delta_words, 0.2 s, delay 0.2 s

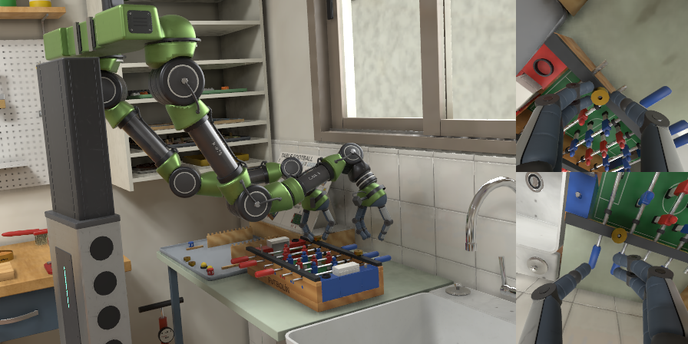R 310 432 1657, 0 100 0, -77 0 64, 31, tips 0 -25 146, 12 24 146, -12 24 147. L 165 473 1846, 3 100 -1, 95 -3 -30, 24, tips 0 21 146, 12 -20 147, -12 -20 147. Base. Camera 589, -1 13 99, 100 7 0

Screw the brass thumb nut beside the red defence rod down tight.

R left 1 up 1 near 2 tipaway 0 open 1t500500500i500499500m500500500 L left 1 near 2 tipaway 0 close 1t500500499i500500500m500500500 B500500500
